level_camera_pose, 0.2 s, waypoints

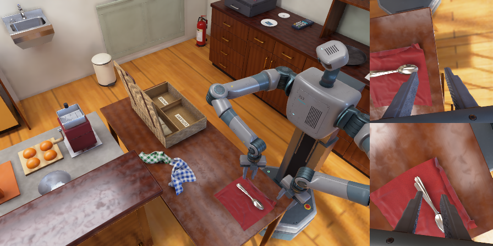R 335 1287 841, 0 100 0, 100 0 -4, 35. L 470 1229 654, -7 99 10, 57 12 -81, 52. Base. Camera 1403, -1 71 70, 100 1 0
R584822460500600500600500496035 L618807413493599510557512419052 B500500500

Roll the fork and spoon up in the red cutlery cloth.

R584821464500600501598500478035 L617810417494599509557511418052 B500501500
